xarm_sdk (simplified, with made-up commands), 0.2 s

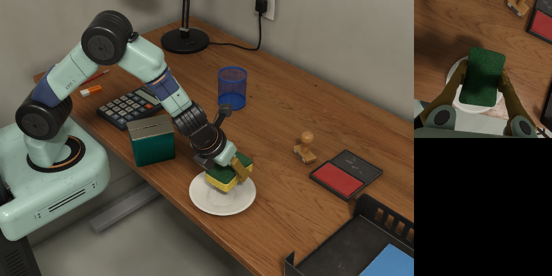R 356 -208 69, 51 2 -86, 10 -99 4, 55. Camera -195 -763 783, 51 59 -63, 75 -66 -1
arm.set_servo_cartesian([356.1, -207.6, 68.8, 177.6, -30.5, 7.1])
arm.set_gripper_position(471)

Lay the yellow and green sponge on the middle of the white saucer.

arm.set_servo_cartesian([333.9, -213.6, 61.8, 177.8, -30.0, 6.2])
arm.set_gripper_position(459)
